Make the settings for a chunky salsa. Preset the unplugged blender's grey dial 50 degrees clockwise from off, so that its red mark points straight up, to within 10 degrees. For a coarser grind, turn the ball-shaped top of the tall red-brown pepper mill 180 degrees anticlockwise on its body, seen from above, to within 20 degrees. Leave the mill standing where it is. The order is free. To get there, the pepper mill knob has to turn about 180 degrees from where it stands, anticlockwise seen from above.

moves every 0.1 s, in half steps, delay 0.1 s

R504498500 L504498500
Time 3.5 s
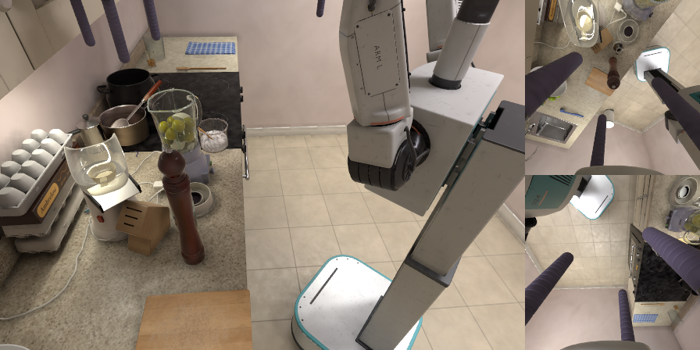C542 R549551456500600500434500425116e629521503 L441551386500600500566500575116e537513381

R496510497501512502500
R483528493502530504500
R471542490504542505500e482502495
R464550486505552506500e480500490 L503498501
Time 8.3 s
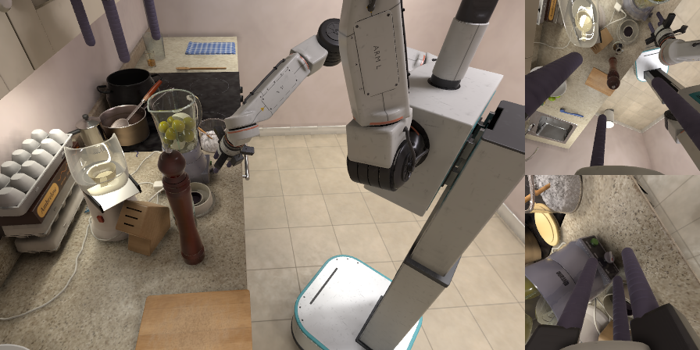C542 R469670446465586538594529520044e559578484 L441551386500600500566500575116e537513381

hold
hold
hold
hold
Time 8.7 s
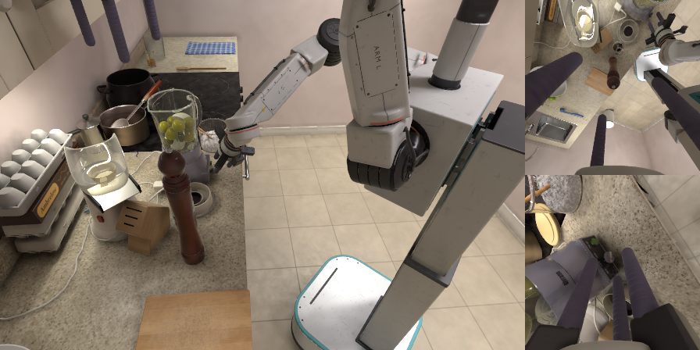C542 R469670446465586538593529520044e559578484 L441551386500600500566500575116e537513381

hold
R505494502
hold
hold
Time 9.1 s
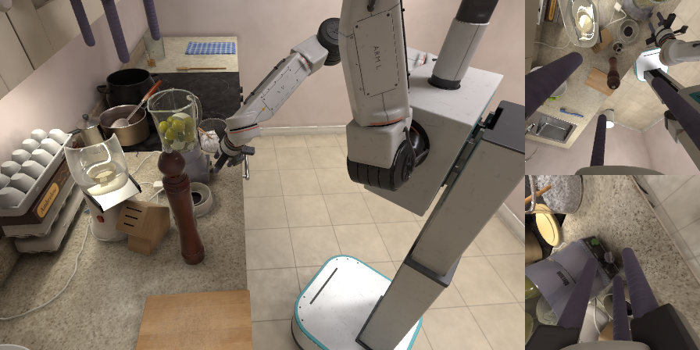C542 R469669446465586538593529520044e559578484 L441551386500600500566500575116e537513381

hold
R494514505500502496500
R487532511499506489495
R485542514501506488500
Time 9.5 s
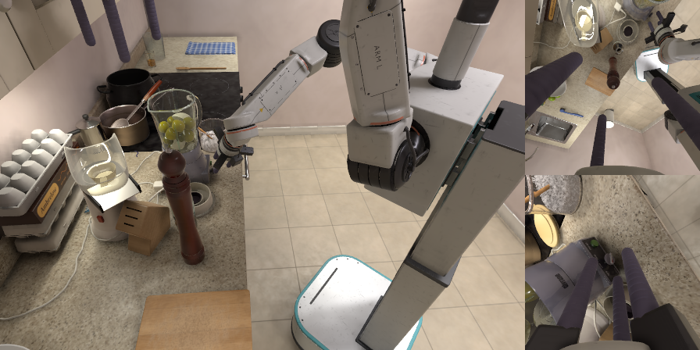C542 R467673448469587538595526518044e558582482 L441551386500600500566500575116e537513381

R484542517501504493494
R488532512
R494518510500500500500
R498506505
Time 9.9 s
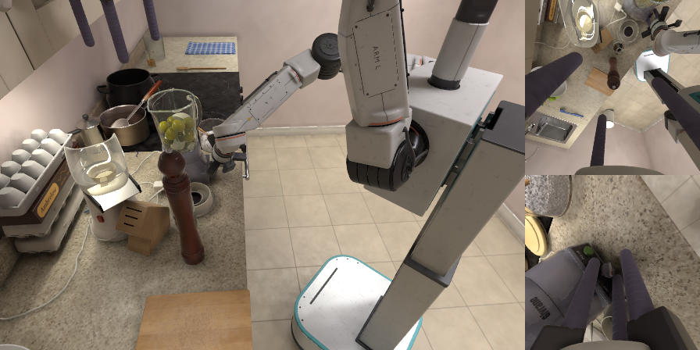C542 R464680451473588539596522516038e556588479 L441552386500600500566500575116e537513381

R501502502500500500486
R503500501
R503500505
hold
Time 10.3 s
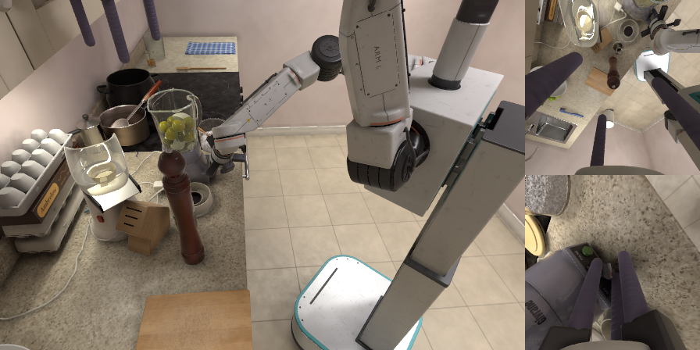C542 R464681450473588539596522516030e556589479 L441551386500600500566500575116e537513381

hold
R503500505500500500504
hold
hold
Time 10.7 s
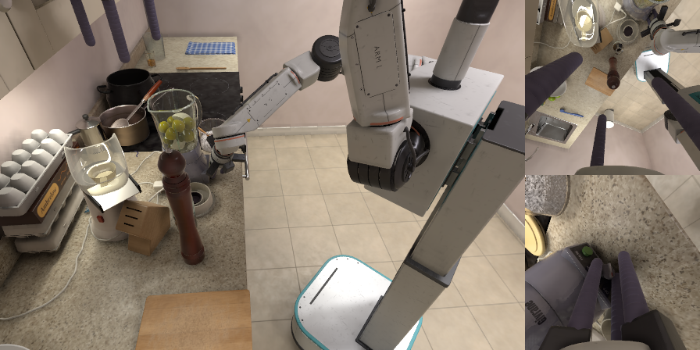C542 R464681450473588539596522516030e556589479 L441551386500600500566500575116e537513381

hold
hold
hold
R502500504491500500500
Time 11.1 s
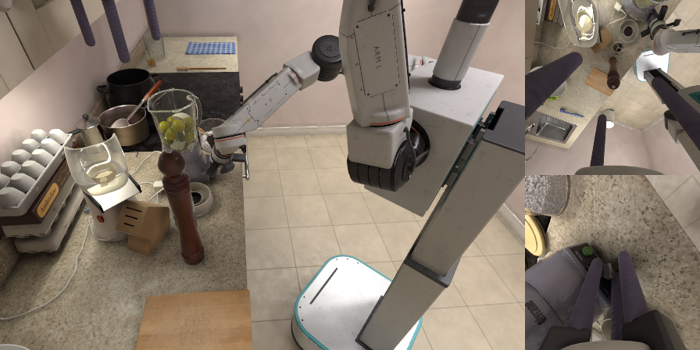C542 R464681450473588539596522516030e556589479 L441551386500600500566500575116e537513381

R504500503477500498500
R503502501470500497500
R504502500467500496500
R504502500465500497500
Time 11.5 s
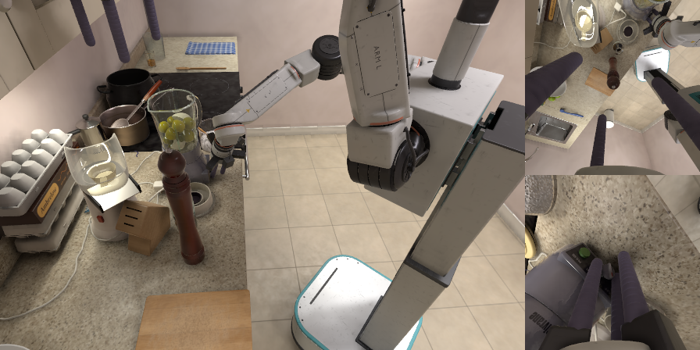C542 R464681450475595520597524511030e559592490 L441551386500600500566500575116e537513381

R504502498465500497500
R504502498465500497500
R504500498465500497500
R504500498466500499500
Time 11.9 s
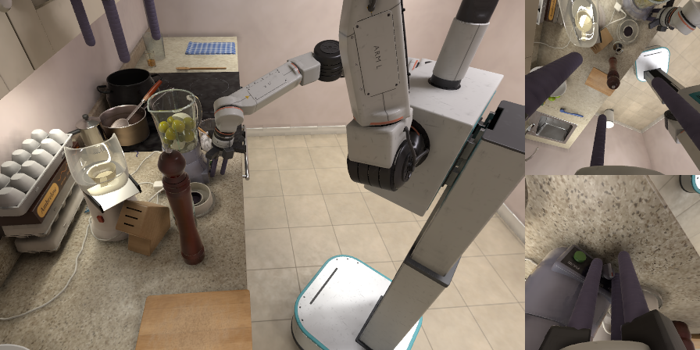C542 R464681449476597493597524504030e563600501 L441551386500600500566500575116e537513381

R505500496466500499500
R505500496465500497500
R505500496467500496500
R505500497472500498500
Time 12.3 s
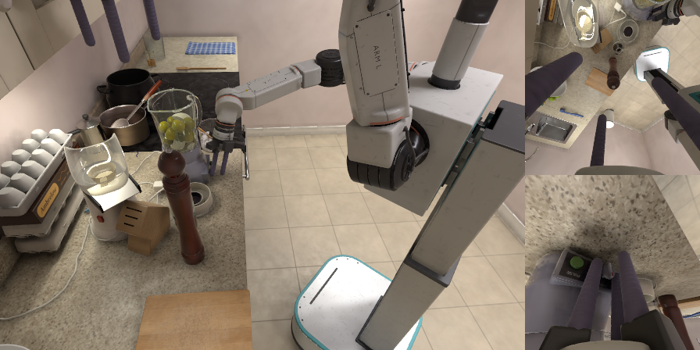C542 R464681448478592468597523498030e568609508 L441551386500600500566500575116e537513381

R505500497479500499500
R504500498487500500500
R504500498493500499510
R504500498497500499506
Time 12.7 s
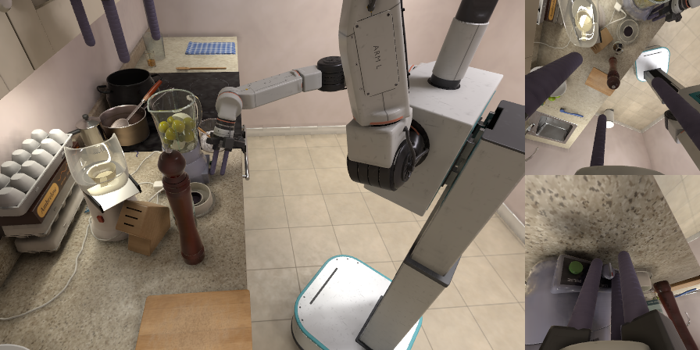C542 R464681448478588457597522495030e570614509 L441551386500600500566500575116e537513381

hold
hold
hold
R504496500
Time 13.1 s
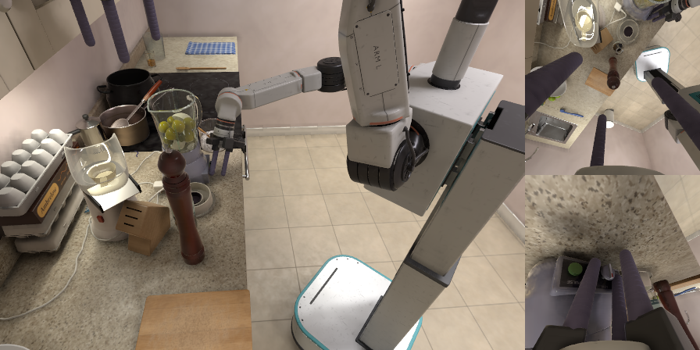C542 R464681447478588457597522495036e570614509 L441551386500600500566500575116e537513381

hold
hold
hold
R512482507500500500503 L512504497
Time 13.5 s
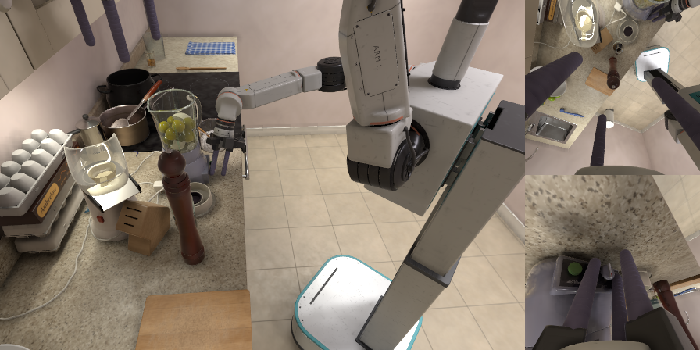C542 R464681447478588457597522495036e570614509 L441551386500600500566500575116e537513381

R525466515 L522510491e513498518
R537454517 L531514487e522498532
R547450510502496504500 L536518487e525500537
R548444494505480515500 L535522485e523502538
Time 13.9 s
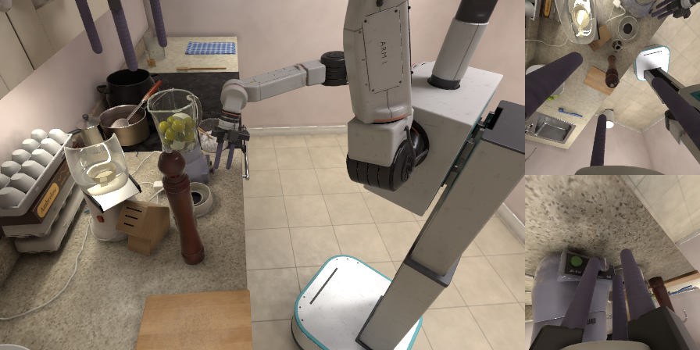C542 R471673450477588458597523496039e575609517 L446555383500600500566500575116e544512386

R545440474510462529507 L532522484e520504537
R538442455508454543500 L531522482e522502527
R528446444503450552509 L531522482e523500515
R523452438502450555500 L534522483
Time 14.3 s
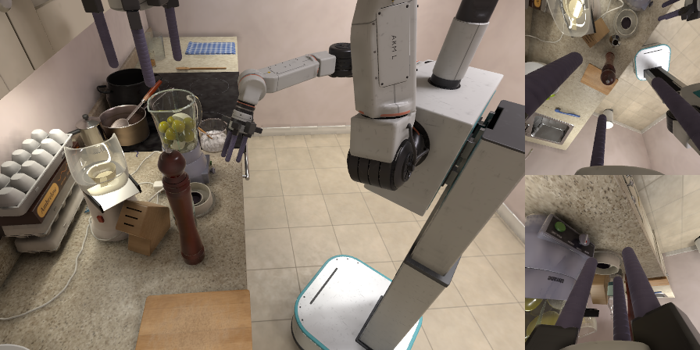C542 R479660441466582453582550528055e583607525 L453561380500600500566500575116e550512391

R518452433505452556509 L533524486500500500497
R515456430506456557500 L532524484
R510458429507458559509 L530524483498500501496
R507462428510460562500 L530524483
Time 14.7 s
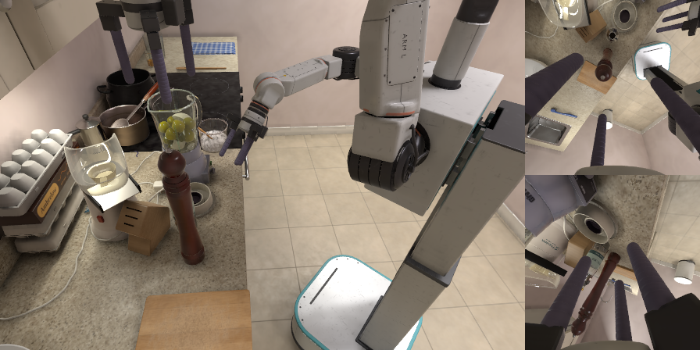C542 R481651426451566443539575554073e586611528 L459566376500600500566500575112e557511392

R506464426513464563509 L531524485500500500500
R505464424513466563500 L531524485
R502464423514470565509 L530526483e515502513
R499466425517474567500 L527528482e510504515
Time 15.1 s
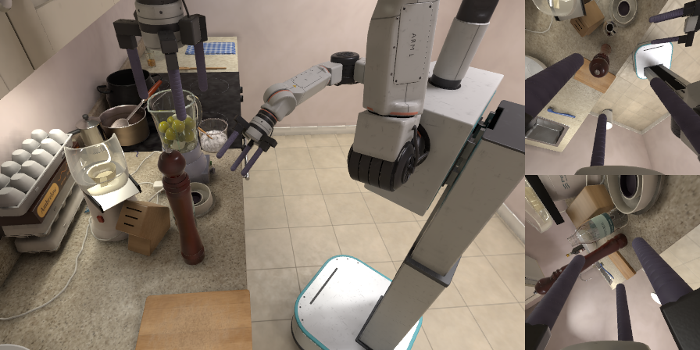C542 R481643409440546435485574566091e584616525 L465573372500600500566500575112e562511394

R497468426519476566509 L524530486500500500497e509504513
R494472429518482565500 L522530485e505504511
R491472431518486565500 L519528484e503504510
R488474435520488564500 L514530487
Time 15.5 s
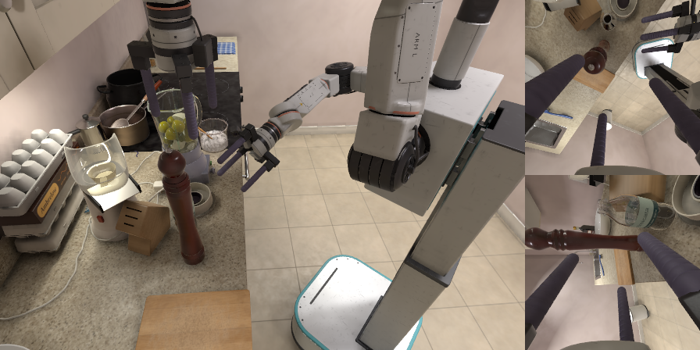C542 R479637393432525431444544570100e579626517 L469580369500600500566500575109e564512396

R486476435522492563500 L507532488
R484478439520496559500 L501530488
R481482447517498554500 L494524492
R479488457513500540500 L491518495
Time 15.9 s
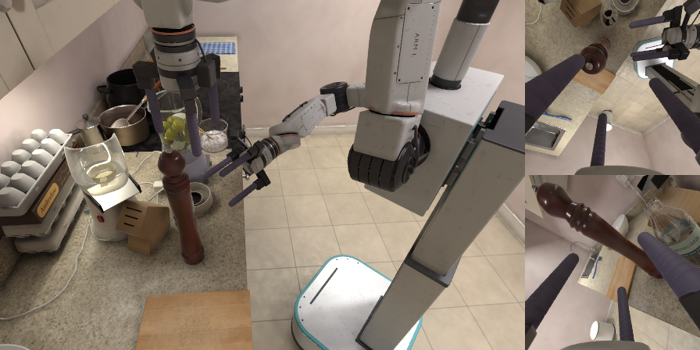C542 R475632380429505430430503571100e576639504 L469587366500600500566500575109e562512396

R480492468506500522500 L491512500
R489494481500500509500 L496504502
R498496492 L501500502
hold
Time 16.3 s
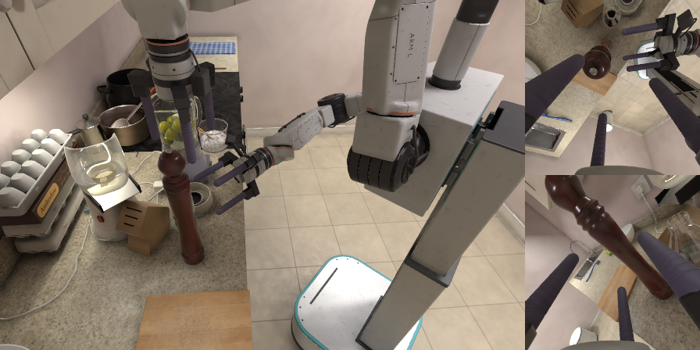C542 R471632375429500430430494571100e574644498 L467589366500600500566500575109e561512395

R504498500500500500500
R503498501
hold
hold
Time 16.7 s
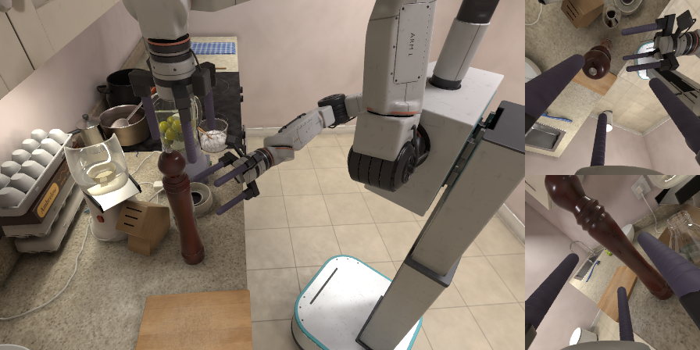C542 R471632375429500430430494571100e574644498 L467589366500600500566500575109e561512395

L506494499
hold
hold
hold
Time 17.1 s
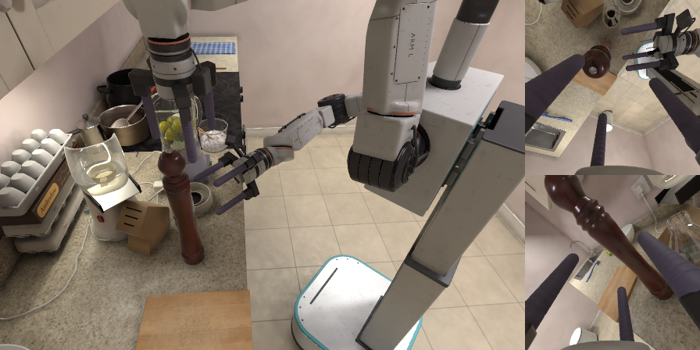C542 R471632375429500430430494571100e574644498 L467588366500600500566500575109e561512395

R502498499 L501500502
R492498488 L491510500
R480498477 L479520499
R470500466 L472532498
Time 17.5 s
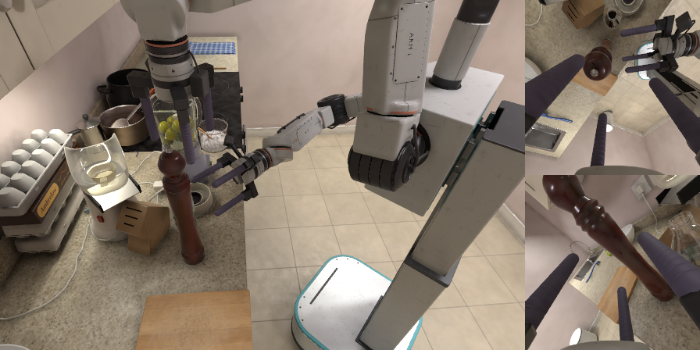C542 R469632372429500430430494571100e572643495 L465591366500600500566500575109e558512395

R465502461500500500494 L470540499500500500486e456508506
R464500462 L475544499e458508509
R465498464501502502489 L483546502498500501469
R472496469 L494540501
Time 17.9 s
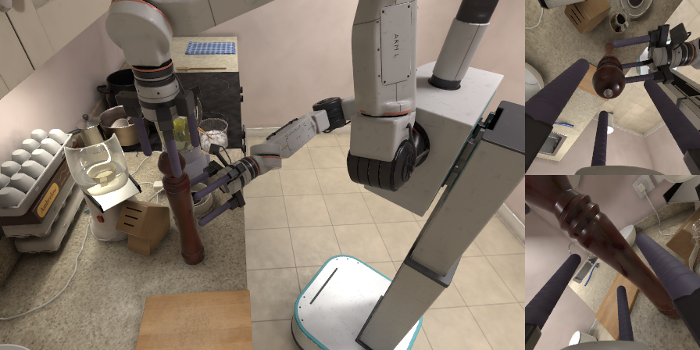C542 R459632364429500430430494571089e567641484 L458601366501600500566500575078e549513396

R480496477500500500497 L500530500501500502494
R488496484 L502520499
R493498490500500500484 L503514501500500500488
R496498495
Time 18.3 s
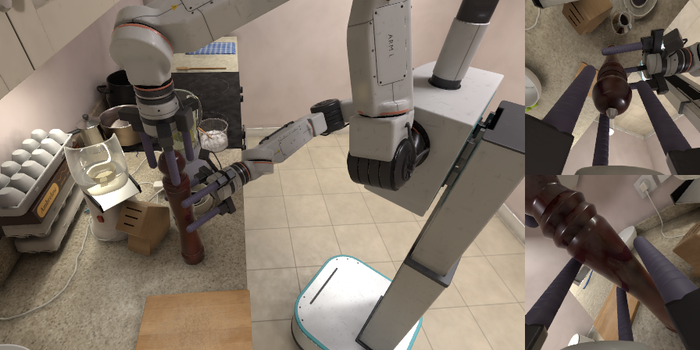C542 R455632360429500430430494571071e564640479 L458607366500600500566500575059e547514396

R498498501 L503500501
hold
hold
R503498501500500500490 L504496500501500502483
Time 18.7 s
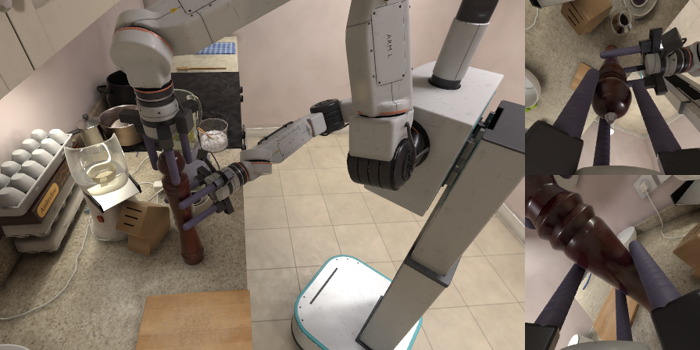C542 R455632360429500430430494571071e564639479 L457607366501600500566500575060e547514396

R503498501500500500490
R503498501499500498490
hold
hold
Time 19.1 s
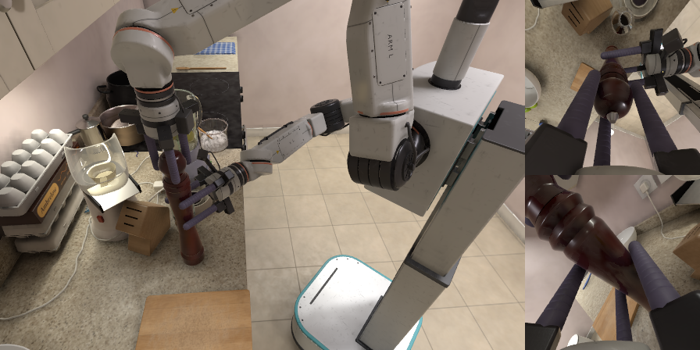C542 R455632360429500430430494571069e564639479 L457607366500600500566500575055e547514396

hold
L504498500500472500500
L504498500500442500500e485516534
L504498500500424500500
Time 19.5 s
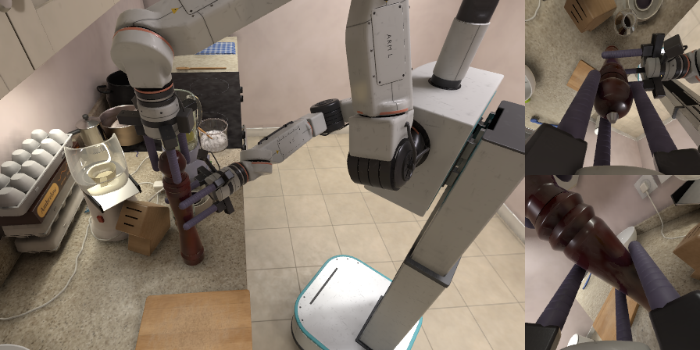C542 R455632360429500429430493571069e564639479 L457607366500600501549499587055e546515399

R501498502 L503498501499414498500
L504498500499410498500e481524543
R503498501500502500500 L506498499500410500500
L506498499497412499500
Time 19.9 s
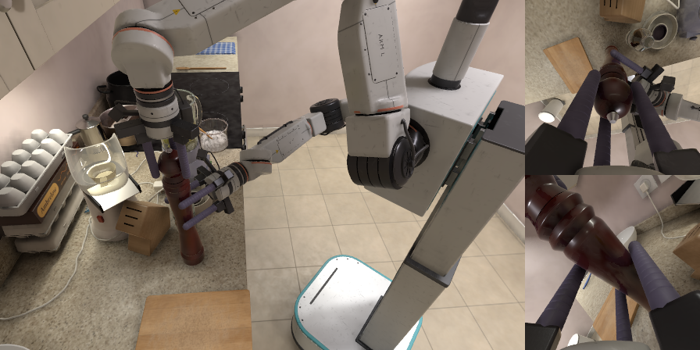C542 R455632360429500430430493571069e564639479 L457607366499600501484499599055e544519408

L504498500499416498500e479524535
L504498500499418498500
L504498500499422498500e487510511
L506498499499428498500e493502499
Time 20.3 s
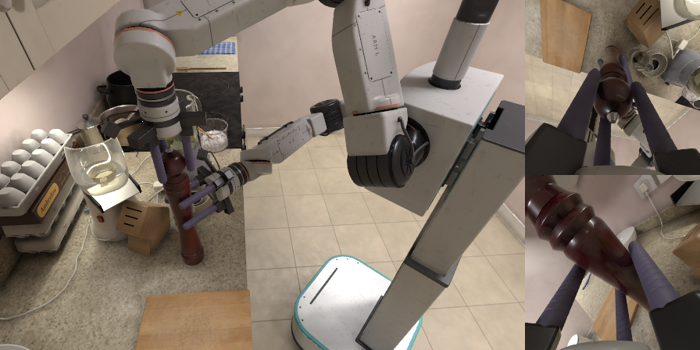C542 R455632360429500430430494571069e564640479 L457607366499600500429499570055e543523413

L506498499499430498500e492502497
L506498499499430498500e494498492
L504498500499430498500
L504498500499430498500e488506503
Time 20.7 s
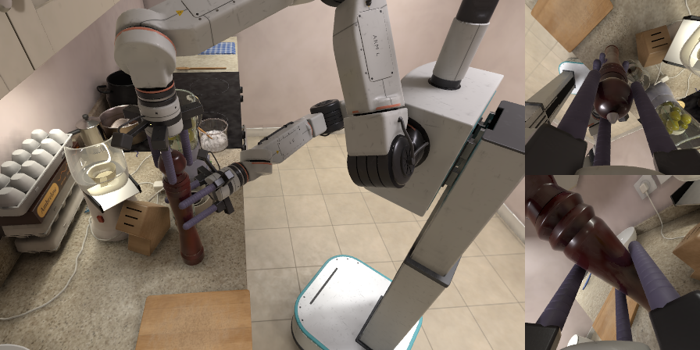C542 R455632360429500430430493571069e564640479 L457607366499600500403499524055e543522413

L504498500499430498500e492500497
L504498500499430498500
L506498499502430499500e490504503
L504498500500430500500e494500496
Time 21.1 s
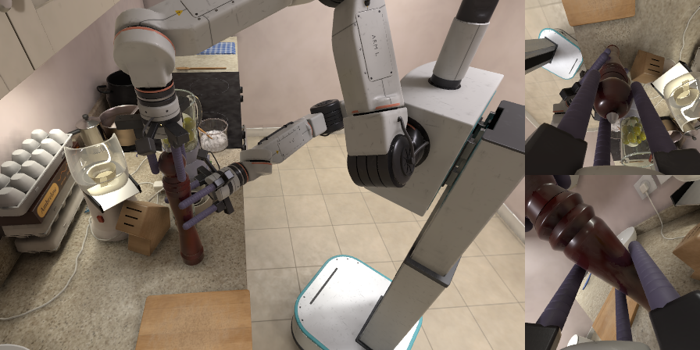C542 R455632360429499430430493571069e564640479 L457607366499600500404499471055e542523413

L504498500499432498500
L504498500500436500500e490506503
L504498500500442500500e495498494
L504498500499458498500
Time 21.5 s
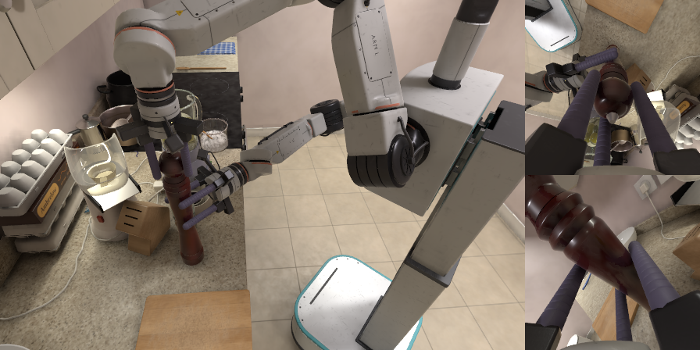C542 R455632360429499430430493571069e564640479 L457607366499600500429500429055e543522413

hold
hold
L504498500500500500500
hold
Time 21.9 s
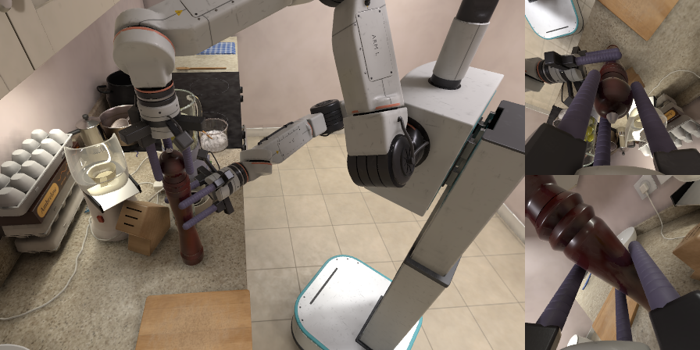C542 R455632360429499430430493571069e564640479 L457607366499600500435500424055e543522413

hold
R503498501499500498516 L504498500499500498522
hold
hold
